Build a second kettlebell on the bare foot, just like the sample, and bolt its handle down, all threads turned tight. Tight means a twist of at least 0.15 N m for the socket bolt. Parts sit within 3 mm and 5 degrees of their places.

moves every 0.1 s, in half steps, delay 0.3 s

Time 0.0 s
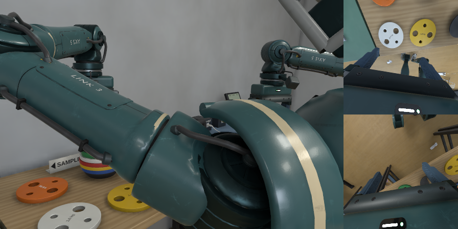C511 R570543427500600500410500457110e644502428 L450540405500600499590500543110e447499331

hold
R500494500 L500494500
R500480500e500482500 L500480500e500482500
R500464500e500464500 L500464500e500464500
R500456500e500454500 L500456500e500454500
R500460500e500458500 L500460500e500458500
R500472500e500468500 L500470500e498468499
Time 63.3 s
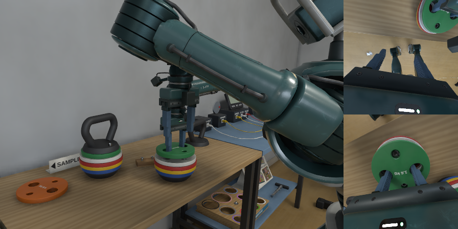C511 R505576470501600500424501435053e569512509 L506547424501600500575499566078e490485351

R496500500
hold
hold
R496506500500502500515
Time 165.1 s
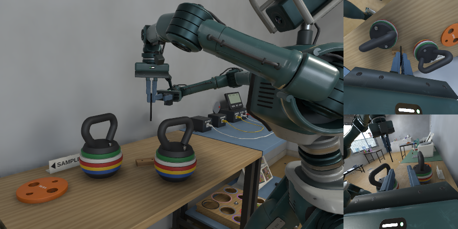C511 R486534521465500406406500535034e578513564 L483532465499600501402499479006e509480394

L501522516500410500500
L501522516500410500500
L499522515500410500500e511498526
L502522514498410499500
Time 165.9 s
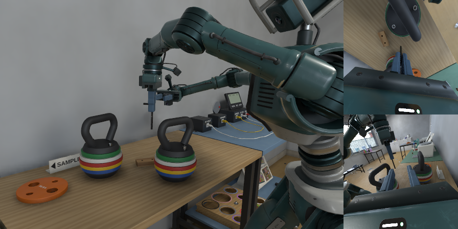C511 R486534521465500406406500535034e578514564 L483541471499600498494498400006e513480404

L501520516500410500500
L499520515501412498500
L500518513499424497500e501522516
L502514510498440499500
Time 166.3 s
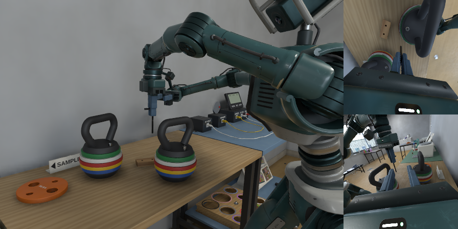C511 R486534521465500406406500535034e578514564 L483546475500600497556498417006e515482409

L502508505500466500500
L501502503
L500500500500498500500
L500500500
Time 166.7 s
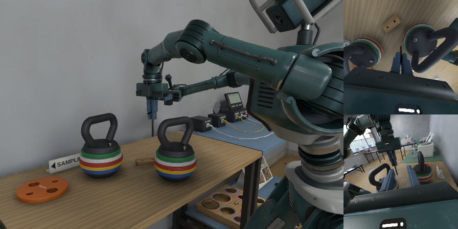C511 R486534521465500406406500535034e578513564 L483549477502600497591497459006e515485412

hold
hold
L520500501
L538502504
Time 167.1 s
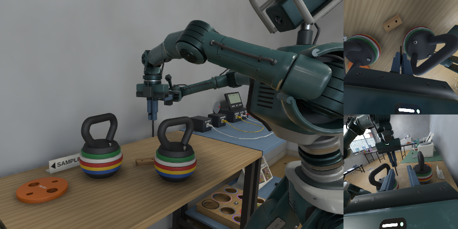C511 R486534521465500406406500535034e578513564 L483550478502600498593497464006e515485412

L551502506
L551504506
L546506506
L538510504
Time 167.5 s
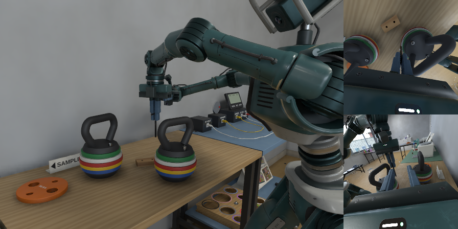C511 R486534521465500406406500535034e578513564 L487550478502600498593497464006e515483411

L521514502
L509516500
hold
L500508500
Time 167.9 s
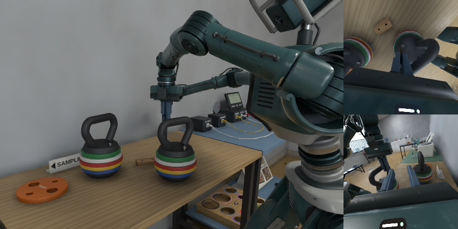C511 R486534521465500406406500535034e578513564 L496551479502600498593498464006e516480410

hold
hold
hold
L500502500
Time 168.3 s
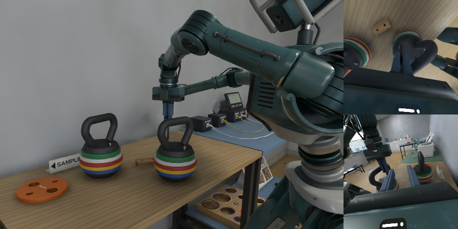C511 R486534521465500406406500535034e578513564 L497552479502600498593498464006e516480410

L500496500
L499496497500508500500
L496496494500514500500
L498504495
L498510499501504498500
L500508500
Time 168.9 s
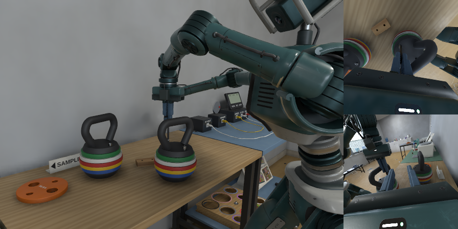C511 R486534521465500406406500535034e578513564 L497552479502600498592497462006e516480410

hold
hold
hold
L500502500500540500500
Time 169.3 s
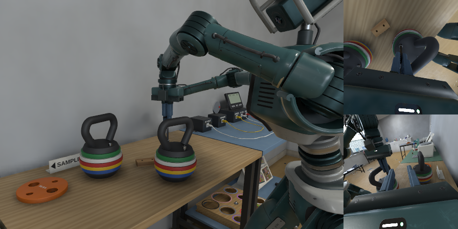C511 R486534521465500406406500535034e578513564 L497553479502600498590497458006e515481410

L500502500502580501500
L500502500503598499500
L500502500501598498500
L499502502501596498500
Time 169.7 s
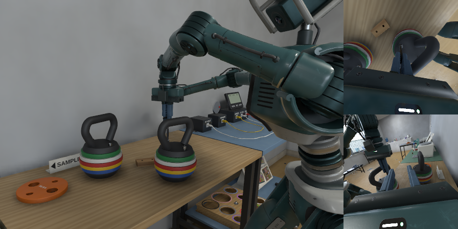C511 R486534521465500406406500535034e578513564 L497553479502600498586497449006e515481409

L500500500501592498500
L500496500501558498500
L500490500501516498500
L501488498500462500500
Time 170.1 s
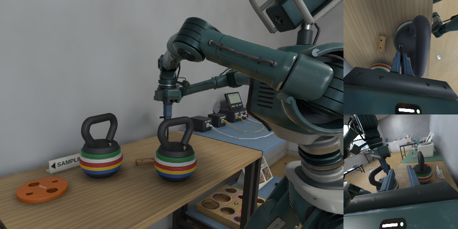C511 R486534521465500406406500535034e578513564 L497553479501600498532497405006e513485408

L501494498497420501500
L500500500497400501500
L500500500497396501500
L500500500499396502500
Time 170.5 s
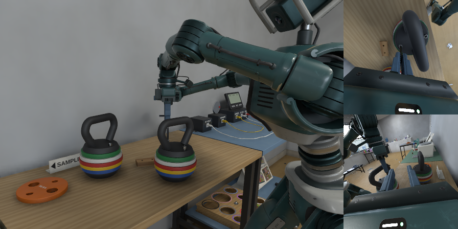C511 R486534521465500406406500535034e578513564 L497552479502600498518498402006e513485408

L502500501499402502500
L500500500497438501500
L500502500498476499500
L500506500
